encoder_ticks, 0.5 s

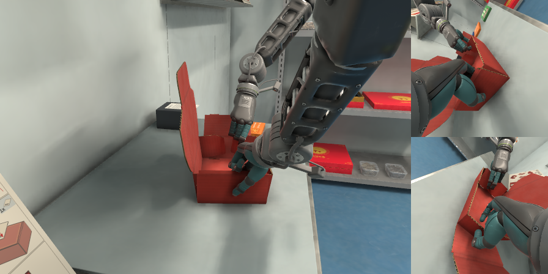R joints -57 15 -16 101 -132 25 76, 23 -131 909, 16 -8 -98, 18 98 -5, 13, tips 17 26 106, 18 65 108, 7 44 74, -10 40 66. L joints -18 44 -76 90 68 20 -99, 50 103 898, 48 -11 -87, 2 99 -12, 26, tips 15 -32 123, 23 -74 125, 6 -71 125, -10 -43 56. Torso joints 708. Base. Camera 106 733 1254, 2 -94 -35, -100 -2 0
1400,2216,1866,3202,550,2338,2907,13,17,26,106,18,65,108,7,44,74,-10,40,66,1846,2547,1186,3068,2817,2280,925,26,15,-32,123,23,-74,125,6,-71,125,-10,-43,56,708,0,0,2048

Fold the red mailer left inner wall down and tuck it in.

1414,2209,1857,3208,487,2389,2902,3,18,32,106,19,56,108,7,44,73,-10,40,66,1843,2547,1190,3069,2821,2277,919,11,19,-66,106,21,-56,120,6,-54,118,-10,-43,56,708,0,0,2048
